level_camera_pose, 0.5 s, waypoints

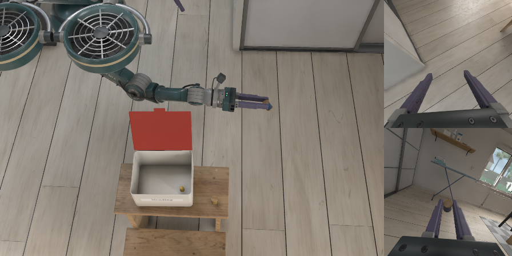R 195 1181 754, 99 3 -13, -11 -27 -96, 23. L -79 1423 1471, 44 84 -31, -50 -5 -87, 80. Camera 1906, -3 87 49, 100 4 0
R549795438599503487489473404023 L480856618544584469450495413080

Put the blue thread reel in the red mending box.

R535776436595532504517461409018
